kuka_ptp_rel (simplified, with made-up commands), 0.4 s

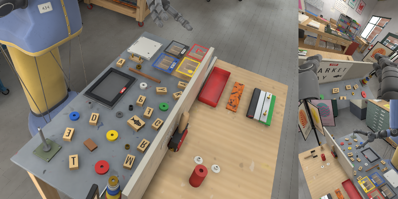R joints 149 -12 -131 110 -80 -15 -72, 821 45 461, 90 -38 -22, -27 -87 42, 152, tips 0 -89 177, 15 87 179, -15 87 179. Torso joints 646. Base. Camera 1172 -743 938, -32 60 -73, 82 56 11

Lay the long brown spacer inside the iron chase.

PTP_REL {A1 -0.57, A2 -0.49, A3 0.95, A4 -0.78, A5 1.04, A6 4.75, A7 -1.30}
GRIP(121.0)
SET_thumb({thumb_x 0.0, thumb_y 9.4, thumb_z 0.3})
SET_index({index_x 0.0, index_y -13.7, index_z 0.4})
SET_middle({middle_x 0.0, middle_y -13.7, middle_z 0.4})
